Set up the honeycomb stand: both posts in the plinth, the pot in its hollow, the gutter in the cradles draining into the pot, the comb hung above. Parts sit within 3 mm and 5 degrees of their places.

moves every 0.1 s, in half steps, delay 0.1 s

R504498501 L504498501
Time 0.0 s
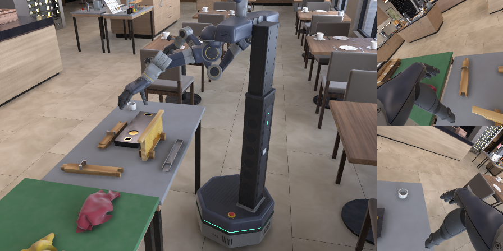C527 R466656775485599493435496576096t515488623i521606624m504606625r487607622l472604602e539660729 L436651592487599506590510542096t515512623i521394624m504394625r487393622l472396602e456629667

hold
Ri501500500r500489501l500498501
Ri502500500m501500500r500458494l502476507
R502500501i502500500m502500500r502437467l506446496
Rm502500500r503450448l507439468
Rl505462455 L502498501
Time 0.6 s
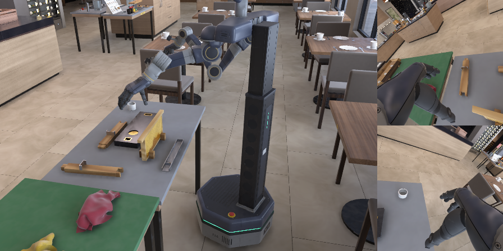C527 R466656775485599493435495576096t515488623i523605624m505606625r488562613l474576609e539660729 L436651592487599505590510542096t515512623i521394624m504394625r487393622l472396602e456629667

Rl501489465
Rl500500486
Rr500501495l501500495
Rl501501497 B501501502
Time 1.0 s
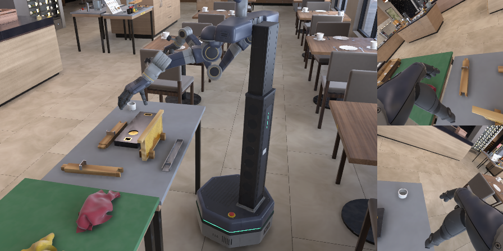C527 R466656775485599493435495576096t515488623i523606624m506606625r490539571l478538563e539660729 L436651592487599505590510542096t515512623i521394624m504394625r487393622l472396602e456629667

Rl500501497 B502502508
Rr500500499l500501499 B504504517
B506507526
B508509534
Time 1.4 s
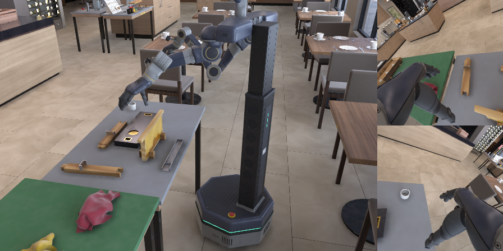C527 R463656772485599492433495574096t515488623i523606624m506606625r490540566l479539560e537660728 L438651589486599505589510544096t515512623i521394624m504394625r487393622l472396602e456629664

B509511541
R503498499 B510513548
B512515555
B514517561
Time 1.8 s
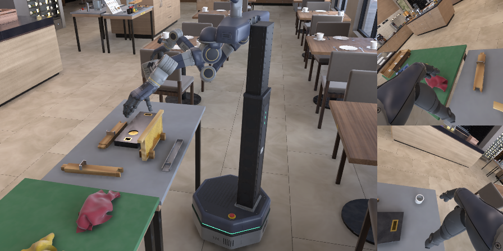C527 R448656755486599490424496565096t515488623i523606624m506606625r490540566l479539560e527660721 L446651571486599503583510555096t515512623i521394624m504394625r487393622l472396602e455629647

B515518566
B515519571
B516520574
B516521577
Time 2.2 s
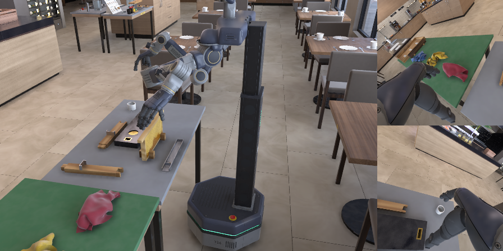C527 R429656725488599488412496548096t515488623i523606624m506606625r490540566l479539560e513660708 L464651544486599500570510571096t515512623i521394624m504394625r487393622l472396602e458629620

B517522579
B517522580
B517522580
B517522579
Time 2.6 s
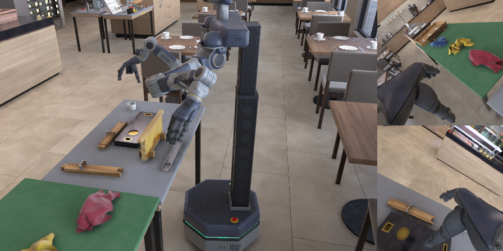C527 R415656684492599485403496525096t515488623i523606624m506606625r490540566l479539560e501660688 L493651517486599497551510585096t515512623i521394624m504394625r487393622l472396602e468629590

B517521578
B516520575
B515520571
B515519567
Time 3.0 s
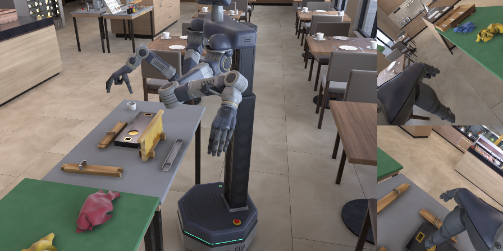C527 R411656642495599484400496501096t515488623i523606624m506606625r490540566l479539560e493660666 L527651499487599494529510595096t515512623i521394624m504394625r487393622l472396602e485629563

B514517563
B512515557
B511513550
B510511543
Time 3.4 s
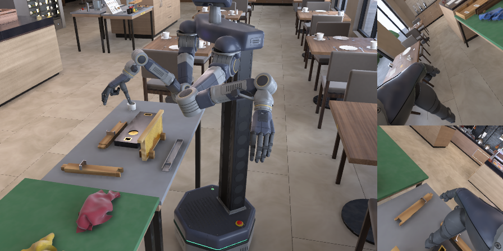C527 R415656607499599483402496482096t515488623i523606624m506606625r490540566l479539560e491660648 L557651490488599491510510599096t515512623i521394624m504394625r487393622l472396602e503629545

B508509535
B506507527
B504505519
B503503511
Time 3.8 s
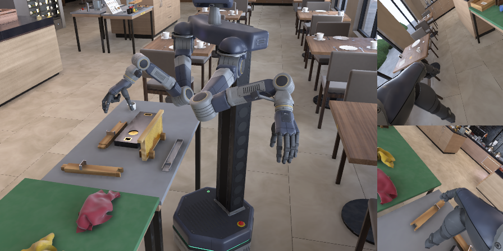C527 R421656589500599483404496471096t515488623i523606624m506606625r490540566l479539560e492660637 L575651488489599490499510600096t515512623i521394624m504394625r487393622l472396602e515629536

hold
hold
hold
hold
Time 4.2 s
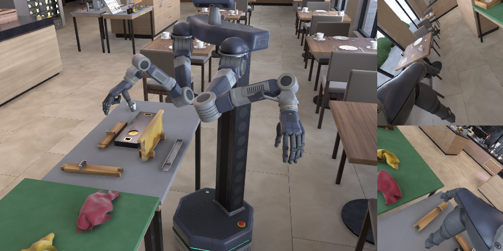C527 R422656585501599483405495469096t515488623i523606624m506606625r490540566l479539560e492661635 L578651487490599490497510599096t515512623i521394624m504394625r487393622l472396602e517629535

hold
R496508502502496501500t500502501i500496501m500498500
R488520504502490504500t500510501i500492501m500489500
R475536505506484506500t500511501m500488500
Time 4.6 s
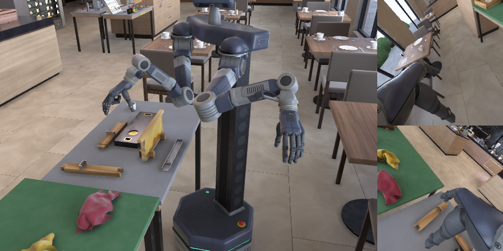C527 R421657585501599484405495468096t515488623i523604625m506606625r490540566l479539560e492661636 L578651487490599490497510599096t515512623i521394624m504394625r487393622l472396602e517629535

R466548504509478508500t500507500i501495500m500495500
R461556505509474508500t500501500i501499500m500499500
R461560505509472511500t500507501i500495501m500496500r500500499l500500499
R461562505509470511500t500501500i500498500m500498500r500499500
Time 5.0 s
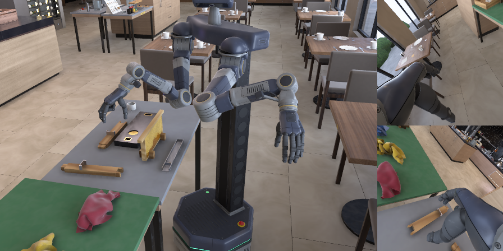C527 R414667586498599490412493453083t515498624i524596625m506596625r490540566l479539560e488665640 L578651488490599490497510599096t515512623i521394624m504394625r487393622l472396602e517629535

R461562505509470511500r499500500
R461560505509472511500r500500501
R461560505509472511500l500500501
R461560505509472511500
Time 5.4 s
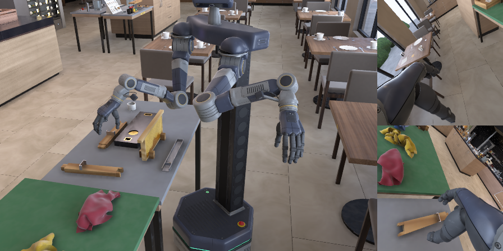C527 R405681587491600497426491434080t515500624i524594625m506594625r490540566l479539559e483669646 L578651488490599490497510599096t515512623i521394624m504394625r487393622l472396602e517629535

R461562505509472511500
R461560505508472510500r500500499e478502507
R461560505508472510500e477498506
R461560505509470511500e471496507
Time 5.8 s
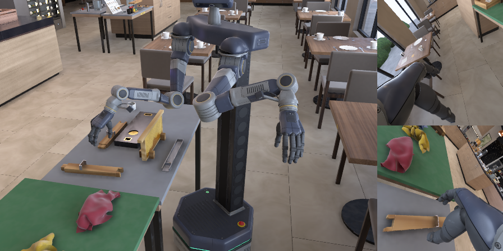C527 R395695587483599502443492418080t515499624i524594625m506594625r490540567l479539560e478670649 L578651488490599490497510599096t515512623i521394624m504394625r487393622l472396602e517629535

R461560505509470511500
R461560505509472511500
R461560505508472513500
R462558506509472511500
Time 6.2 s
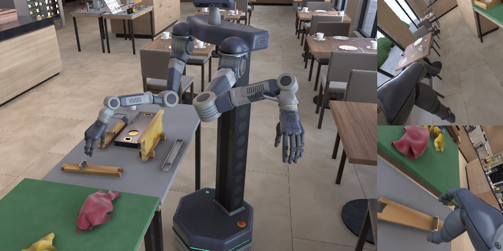C527 R386709588475597505463495407080t515499624i524594625m506594625r490540566l479539560e471669650 L578651488490599490497510599096t515512623i521394624m504394625r487393622l472396602e517629535

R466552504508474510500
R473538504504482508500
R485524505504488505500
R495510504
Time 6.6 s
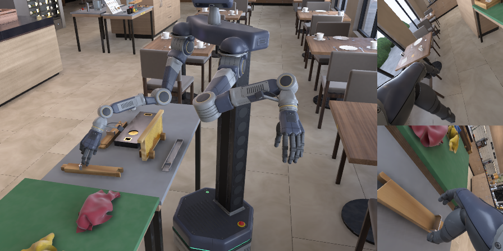C527 R378721588467594506481499402080t515499624i524594625m506594625r490540566l479539560e462666651 L578651487490599490497510599096t515512623i521394624m504394625r487393622l472396602e517629535

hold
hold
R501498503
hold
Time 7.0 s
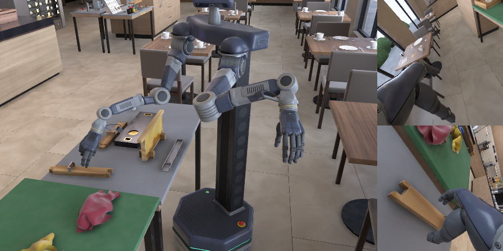C527 R377722589466594506484500401080t515499624i524594625m506594625r490540566l479539560e461665651 L578651487490599490497510599096t515512623i521394624m504394625r487393622l472396602e518629535

hold
R495494511499502502500
R489488524501502503500
R482480538501504503500
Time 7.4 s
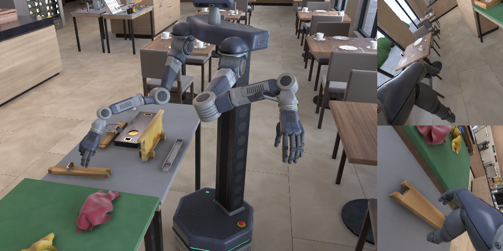C527 R376722589466594506483500401080t515499624i524594625m506594625r490540566l479539560e461666652 L578651487490599490497510599096t515512623i521394624m504394625r487393622l472396602e517629535

R474476547501506506500
R478482541501506506500
R486488529501504503500
R495492516
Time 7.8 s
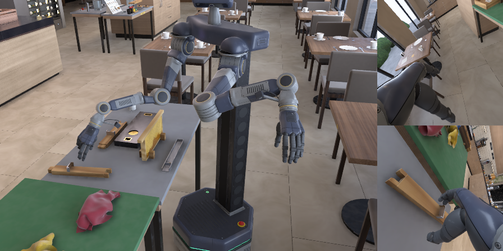C527 R372718598463593508480500402080t515499624i524594625m506594625r490540566l479539560e462668654 L578651488490599490497510599096t515512623i521394624m504394625r487393622l472396602e517629535

R498496506
L501498503
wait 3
R502498504
hold
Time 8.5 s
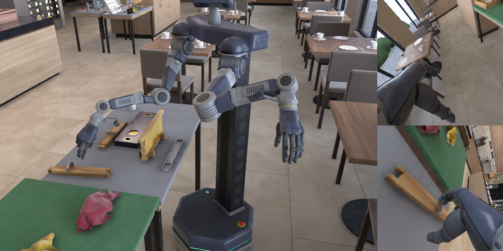C527 R370717599463592508479500402080t515499624i524594625m506594625r490540566l479539560e461668655 L578651488490599490497510599096t515512623i521394624m504394625r487393622l472396602e517629535

hold
hold
B500500505
B500500518
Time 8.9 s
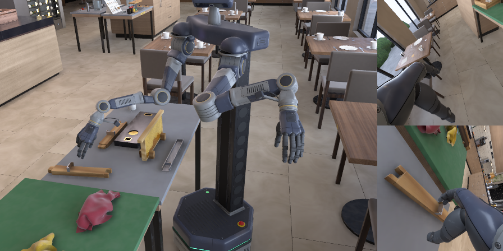C527 R371717599463592508479500402080t515499624i524594625m506594625r490540566l479539560e462668655 L578651488490599490496510599096t515512623i521394624m504394625r487393622l472396602e517629535

B500499535
B500499549
B500499557
B499499558
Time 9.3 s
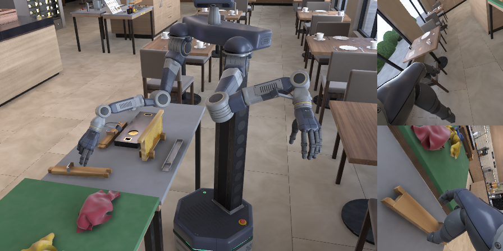C527 R378717580462592504491500400080t515499624i524594625m506594625r490540566l479539560e462668648 L598651494491599489485510598096t515512623i521394624m504394625r487393622l472396602e529629534

B499499551
B500499537
B500499520
hold
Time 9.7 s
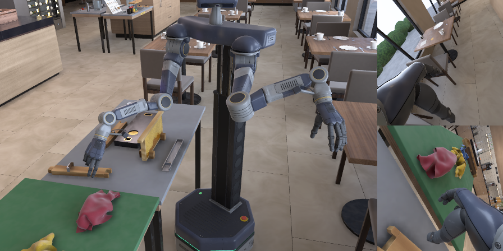C527 R391717560462592499505500400080t515499624i524594625m506594625r490540566l479539560e464668637 L620651504492599487471510595096t515512623i521394624m504394625r487393622l472396602e548629535

hold
hold
hold
R499498504
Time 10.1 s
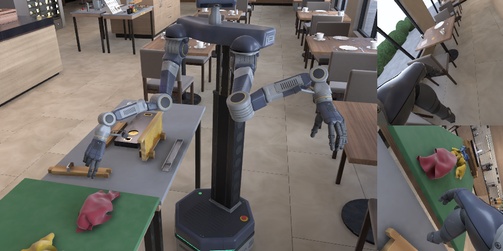C527 R390717559462592498505500400080t515499624i524594625m506594625r490540566l479539560e464668636 L620651505493599487471510595096t515512623i521394624m504394625r487393622l472396602e549629535

R490500512499502502500
R477504523501504503500
R460508543501506506500
R444510559499510509500
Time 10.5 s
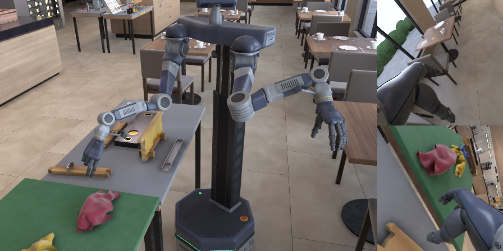C527 R387718563460592499503501400080t515499624i524594625m506594625r490540566l479539560e463668637 L620651505493599488471510595096t515512623i521394624m504394625r487393622l472396602e549629535

R435512565499512509500
R433512569501512510500
R434512567501512510500
R440512561499510509500
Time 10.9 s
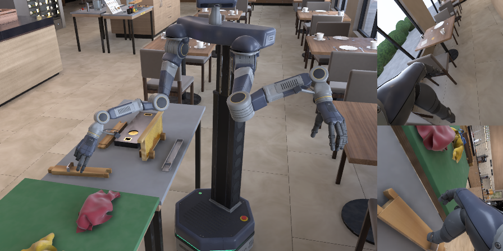C527 R372721577454589503494501400080t515499624i524594625m506594625r490540566l479539560e460670641 L620651505493599487471510595096t515512623i521394624m504394625r487393622l472396602e549629535

R456508545500508507500
R473506530
R487500516501502503500
hold
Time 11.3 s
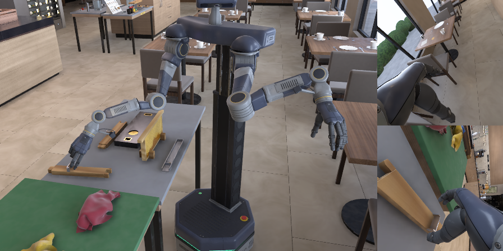C527 R363722586451587505489500401080t515499624i524594625m506594625r490540566l479539560e457670644 L620651505493599487471510595096t515512623i521394624m504394625r487393622l472396602e549629535

hold
hold
R499510502t500505500i500496500m500496500
R499524502t500506500i500495500m500495500
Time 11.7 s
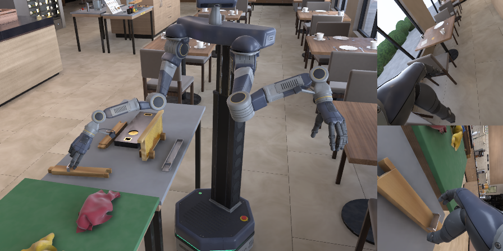C527 R363722586450586506489500401080t515499624i524594625m506594625r490540566l479539560e457670644 L620651505493599488471510595096t515512623i521394624m504394625r487393622l472396602e549629535

R499536502t500506500i500495500m500495500
R501544503t500505500i500495500m500495500
R501542503t500506500i500498500m500498500l500500499
R501532503t500515500i499493500m500493499r500500498l500500498
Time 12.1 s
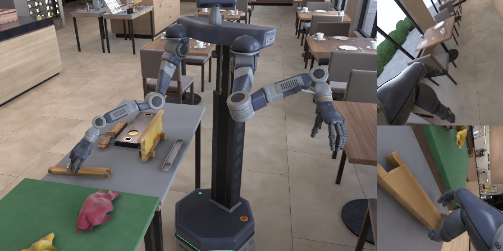C527 R363731586450587506489500401066t515507624i524587625m506588625r490540566l479539560e455669645 L620651505493599488471510595096t515512623i521394624m504394625r487393622l472396602e549629535

R501522503t499500500i500499500m500499500r499500500l501500500
R501514503r500500501
R499506502t500493500l500500501
R501502503498502499500
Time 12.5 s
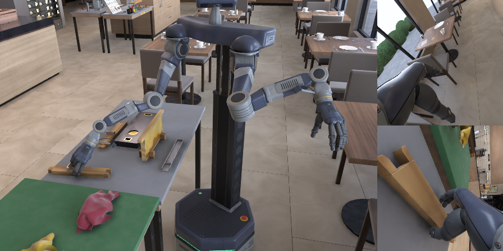C527 R363736586450586506489500401061t515509624i524586625m506586625r490540566l479539560e453669645 L620651505493599487471510595096t515512623i521394624m504394625r487393622l472396602e549629535

hold
hold
R502498501t500505500i500496500m500496500
Rt500506500i500495500m500495500
Ri500495500m500495500
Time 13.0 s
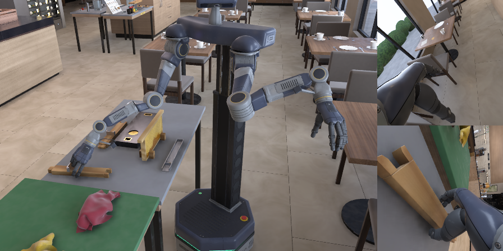C527 R363736586451587506488500401061t515509624i524585625m506585625r490540566l478539560e453668645 L620651505493599487471510595096t515512623i521394624m504394625r487393622l472396602e549629535

Rt500504500i500495500m500495500
Rt500504500i500495500m500495500
Rt500504500i500495500m500495500
Rt500499500i500499500m501500500
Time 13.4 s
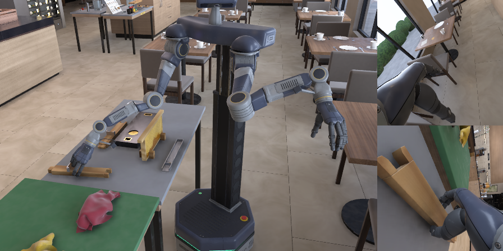C527 R363736585451587506488500401048t515515624i524578625m506578626r490540566l478539560e453668645 L620651505493599487471510595096t515512623i521394624m504394625r487393622l472396602e549629535

Rt500508499i500496500m500496499r500500499l501500499
Rt501519497i499492499m500491498r500500497l501500497
Rt502526494i499487498m499487496
R501496503r500500497l501500497
R501488503t502526494i499485497m500486496r500500497l501500497
R499474502r500500497e508498491
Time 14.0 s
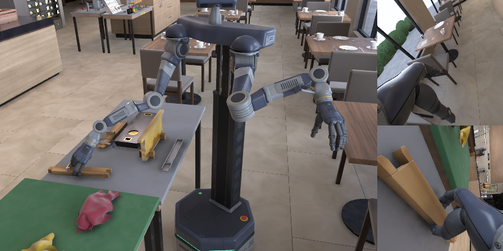C527 R363736586451587506488500401045t516518624i524577626m506577625r490540563l479539557e453669645 L620651505493599487471510595096t515512623i521394624m504394625r487393622l472396602e549629535

R499454502r500500497l500500498 L501498503
R502442501r500500497l500500498
R501450503
R501466503
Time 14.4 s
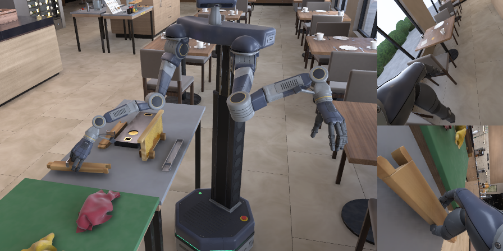C527 R363728586450587506488500401044t516517624i524576625m507577625r491540559l479539554e456669644 L620651505493599488471510595096t515512623i521394624m504394625r487393622l472396602e549629535

R501484503i498486498r499501498l500501499
hold
hold
Rr500502499l500501499
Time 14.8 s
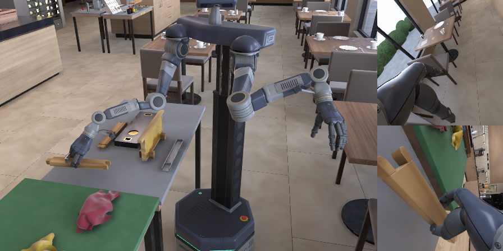C527 R363724585451587506488500401044t516517624i524576626m507577625r490540557l479540552e457670643 L620651505493599487471510595096t515512623i521394624m504394625r487393622l472396602e549629535

R501494503
R501488506497502498500
R502480508492506494500
R501466513485512490500
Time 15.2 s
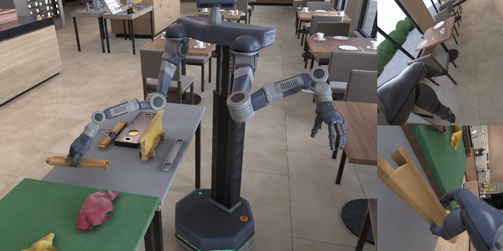C527 R363723586451587505487499401044t516517624i524576626m507577625r490542556l478541551e457670644 L620651505493599488471510595096t515512623i521394624m504394625r487393622l472396602e549629535

R501452517480518487500
R504446519477522485500
R505446522476522482500
R505446522476522482500
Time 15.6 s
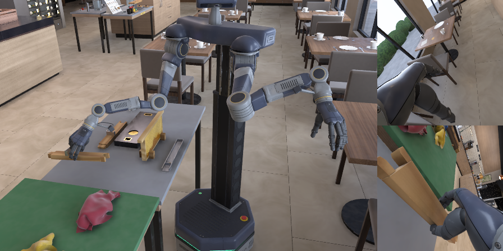C527 R364714588460592498474487404044t516517624i524576626m507577625r490542556l478541551e459671644 L620651505493599487471510595096t515512623i521394624m504394625r487393622l472396602e549629535

R503446524475522483500
R507450526475520483500
R510452528476520482500
R512456529476522482500e515504495
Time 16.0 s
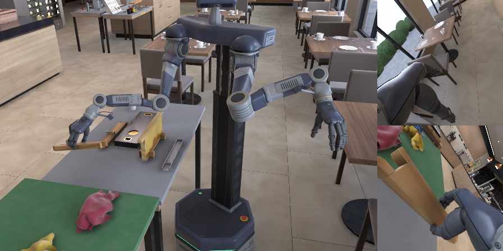C527 R365703593471595486457474414044t516517624i524576626m507577625r490542556l478541551e462672645 L620651505493599488471510595096t515512623i521394624m504394625r487393622l472396602e549629535

R513458530477522485500e518504498
R516460534477522485500
R518464538476522482500
R520468539476522482500
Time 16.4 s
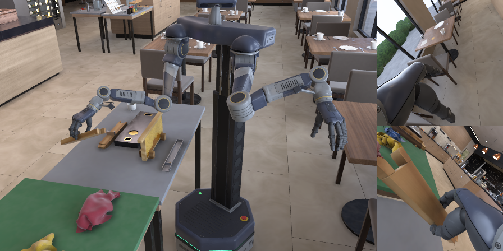C527 R369693599480594473439466428044t516517624i524576626m507576625r490542556l478541551e466674645 L620651505493599487471510595096t515512623i521394624m504394625r487393622l472396602e549629535

R523470541475520483500
R526474544475520483500
R530478546476522482500
R532480550476522482500
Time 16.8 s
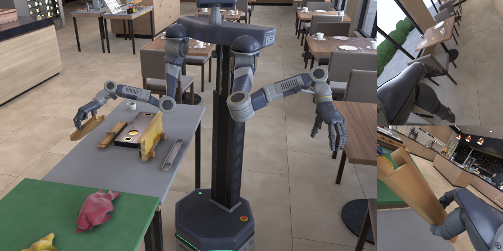C527 R374687607486590458424463447044t515517624i524576626m507576625r490542556l478541551e471677649 L620651505493599487471510595096t515512623i521394624m504394625r487393622l472396602e549629535

R535484552475520483500
R536488555475520483500e542518542
R539492557476522482500e545518556
R542496559478522483500
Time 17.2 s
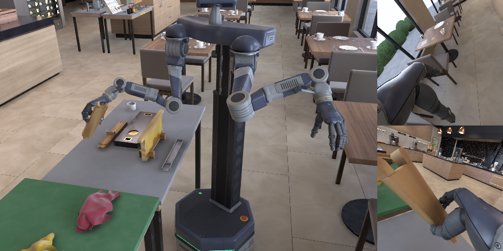C527 R382683617489582443412466467044t515517624i524576626m507576625r490542556l478541551e480681658 L620651505493599487471510595096t515512623i521394624m504394625r487393622l472396602e549629535

R543496562477520485500
R544496565475520483500e550498653
R545500563475520483500e553480655
R548504565475520483500
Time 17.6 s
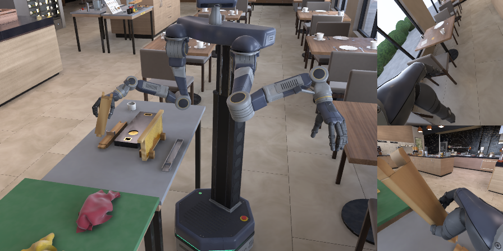C527 R391682630489572432404473488044t515517624i524576626m507577625r490542556l478541551e491683685 L620651505493599488471510595096t515512623i521394624m504394625r487393622l472396602e549629535

R551506567475520483500
R556508568476522482500
R556510568476522482500
R552512566477520485500
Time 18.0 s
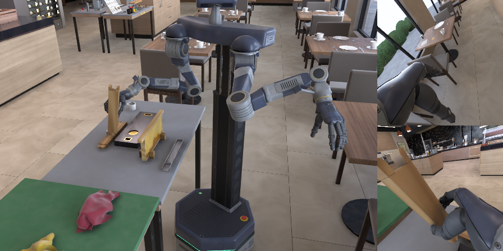C527 R402683644485560421401486508044t515517624i524576626m507577625r490542556l478541551e508673710 L620651505493599487471510595096t515512623i521394624m504394625r487393622l472396602e549629535

R547516560478516486500
R532524543485512490500
R517532525492506494500t504527494i499487497m499487497r499501499l500501500
R507528512e503486514
